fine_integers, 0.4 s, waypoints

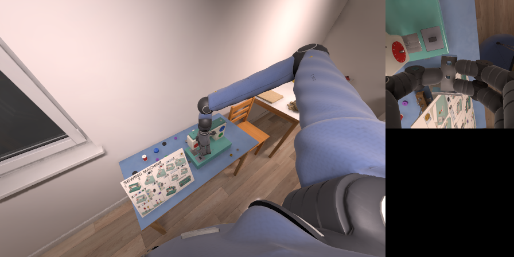R 601 -273 1008, -1 2 -100, -100 0 1, 14, tips 0 -21 160, 15 16 160, -15 16 161. Base. Head -20 45. Camera 133 -36 1745, 66 -24 -71, -34 -94 0
60084,-27308,100819,-22164,22182,267,1416,0,-2069,15954,1517,1600,16044,-1517,1595,16075,0,0,0,-3494,7844

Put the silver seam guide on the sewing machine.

60207,-36135,92225,-24288,19795,251,40,0,-1358,15590,1517,1044,15796,-1517,1042,15826,-5,-4,-2,-3488,7843
